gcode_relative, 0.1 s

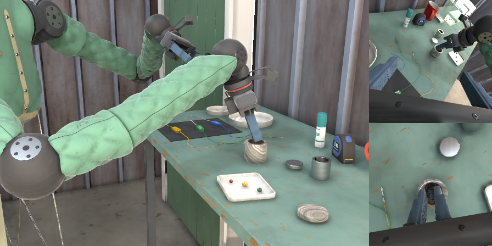R 858 130 68, 32 15 -93, 42 -91 0, 14. L 630 299 218, 81 -35 -47, -21 -92 32, 110. Camera 1069 -800 372, -39 88 -28, 92 40 0

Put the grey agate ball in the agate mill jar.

T1 G91 G1 X0.0 Y0.0 Z0.0 A0.0 B0.0 C0.0 S28.6
